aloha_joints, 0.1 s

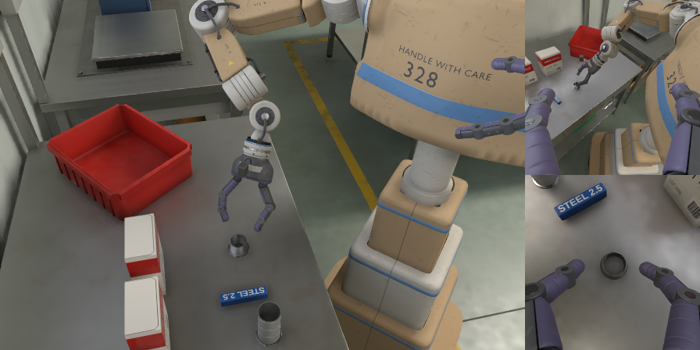R joints 56 66 -88 126 -35 -48 -160, 384 -303 86, 56 11 -82, 19 -98 0, 61, tips 0 -39 146, 0 38 147. L joints 114 56 -86 121 -27 41 -154, 298 70 494, -12 -90 -42, -97 2 25, 126, tips 0 75 146, 0 -74 147. Torso joints 620. Camera 939 106 860, -62 -40 -68, -54 84 0
[1.996, 0.982, -1.501, 2.109, -0.478, 0.710, -2.681, 1.00, 0.000, 0.075, 0.146, 0.000, -0.074, 0.147, 0.971, 1.159, -1.528, 2.201, -0.615, -0.829, -2.791, 0.48, 0.000, -0.039, 0.146, 0.000, 0.038, 0.147, 0.620]

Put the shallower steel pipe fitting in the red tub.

[1.996, 0.981, -1.501, 2.108, -0.478, 0.711, -2.681, 1.00, 0.000, 0.075, 0.146, 0.000, -0.074, 0.147, 0.906, 1.139, -1.546, 2.124, -0.475, -0.814, -2.918, 0.49, 0.000, -0.039, 0.146, 0.000, 0.039, 0.147, 0.620]
